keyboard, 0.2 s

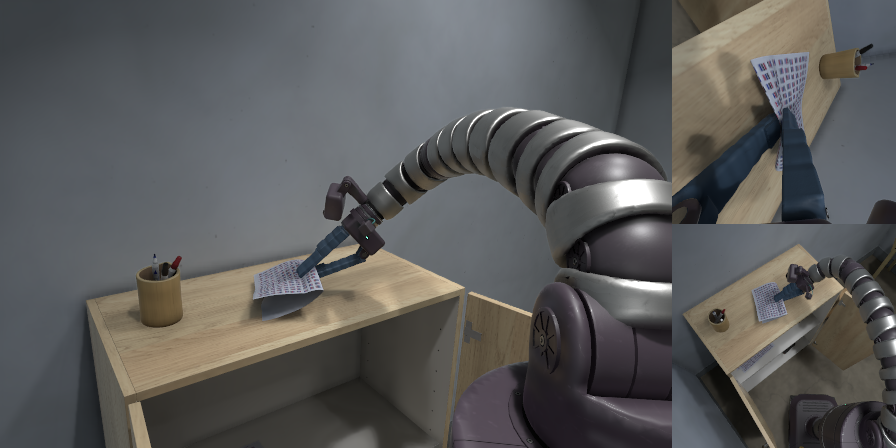R -60 419 995, -72 68 -12, -67 -74 -11, 1. Camera 488, 1 29 96, 100 -3 0

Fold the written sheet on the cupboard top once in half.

> d7 f19 w5 l1 x1
